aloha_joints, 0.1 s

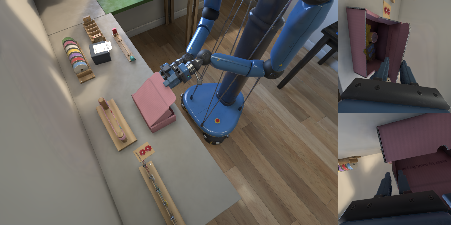R joints -32 -12 93 -86 -32 93, 526 -81 893, 98 -2 -18, 2 100 2, 22. L joints -43 -12 111 -55 -51 -31, 494 25 960, 94 -1 -34, 34 -1 94, 32. Torso joints 723. Base. Camera 733 470 1672, -21 -39 -89, -86 52 -2
[-0.748, -0.217, 1.940, -0.960, -0.883, -0.535, 0.34, -0.550, -0.215, 1.615, -1.500, -0.560, 1.623, 0.23, 0.723, 0.000, 0.000, 0.000]

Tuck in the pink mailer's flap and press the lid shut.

[-0.747, -0.215, 1.938, -0.958, -0.883, -0.537, 0.34, -0.535, -0.293, 1.755, -1.276, -0.545, 1.500, 0.00, 0.723, 0.000, 0.000, 0.000]
